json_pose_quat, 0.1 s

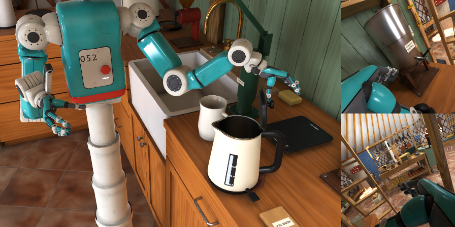R 348 -98 341, 53 83 -17, 84 -54 -3, 63, tips 10 -8 81, 14 69 82, 3 70 83, -8 70 80, -19 69 68. L 386 431 298, 47 11 -87, -29 -92 -27, 63, tips 10 8 81, 14 -69 82, 3 -70 83, -8 -70 80, -19 -69 68. Camera 949 -125 721, -77 32 -55, 38 93 0
{"right": {"position": [0.348, -0.098, 0.341], "rotation": [0.317, -0.676, -0.360, -0.559], "gripper": 0.063, "thumb": [0.010, -0.008, 0.081], "index": [0.014, 0.069, 0.082], "middle": [0.003, 0.070, 0.083], "ring": [-0.008, 0.070, 0.080], "little": [-0.019, 0.069, 0.068]}, "left": {"position": [0.386, 0.431, 0.298], "rotation": [0.101, -0.952, 0.178, -0.229], "gripper": 0.063, "thumb": [0.010, 0.008, 0.081], "index": [0.014, -0.069, 0.082], "middle": [0.003, -0.070, 0.083], "ring": [-0.008, -0.070, 0.080], "little": [-0.019, -0.069, 0.068]}}

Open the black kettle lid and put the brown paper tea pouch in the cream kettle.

{"left": {"position": [0.380, 0.430, 0.309], "rotation": [0.117, -0.948, 0.181, -0.236], "thumb": [0.012, 0.004, 0.082]}}
